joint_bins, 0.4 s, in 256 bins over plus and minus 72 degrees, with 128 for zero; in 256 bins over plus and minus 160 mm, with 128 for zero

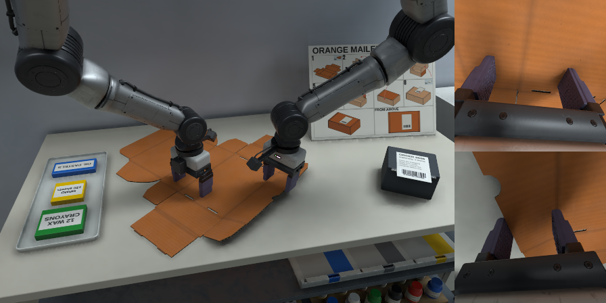R joints 6 35 -80 93 10 -58 -40, 165 -167 36, 5 2 -100, 90 44 6, 57. L joints 30 12 -102 69 33 -55 19, 269 38 15, 0 0 -100, -90 -43 0, 90. Torso joints 624. Base. Camera -447 237 587, 77 -33 -54, -39 -92 -1

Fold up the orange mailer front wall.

133 129 130 138 133 119 126 152 128 128 128 128 128 128 128 244 128 128 128 128
